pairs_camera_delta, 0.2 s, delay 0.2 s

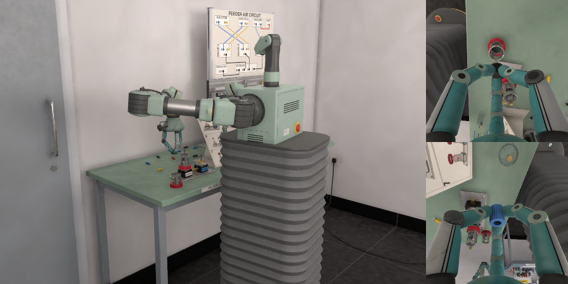R 79 -26 2073, -10 99 3, 43 7 -90, 18, tips 0 -17 146, 15 9 146, -15 8 146. L -174 35 1822, 0 97 23, -100 -2 7, 7, tips 0 11 146, 11 -6 146, -10 -6 146. Base. Camera 632, 0 -97 -23

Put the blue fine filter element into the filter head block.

R: position x=-91 y=+25 z=-27 grip=-15 thumb thumb_x=+1 thumb_y=+12 thumb_z=-6 index index_x=-15 index_y=-11 index_z=-9 middle middle_x=+12 middle_y=-6 middle_z=-6 | L: position x=-1 y=+1 z=+0 rotation rx=+0.0 ry=+0.0 rz=-0.1 grip=+19 thumb thumb_x=+2 thumb_y=-24 thumb_z=-15 index index_x=-33 index_y=+18 index_z=-29 middle middle_x=+31 middle_y=+17 middle_z=-26 | base forward=+0 left=+0 turn_left=+0.0
